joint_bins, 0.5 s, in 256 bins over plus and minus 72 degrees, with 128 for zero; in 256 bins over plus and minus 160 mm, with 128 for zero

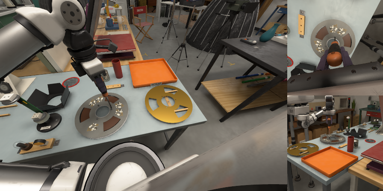R joints -73 109 54 121 54 107 10, 558 33 192, 1 0 -100, -94 -35 -1, 31. Torso joints 526. Base. Camera 243 -28 454, 61 -23 -76, -36 -93 0

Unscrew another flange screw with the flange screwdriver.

129 128 128 127 128 129 233 50 127 128 128 128
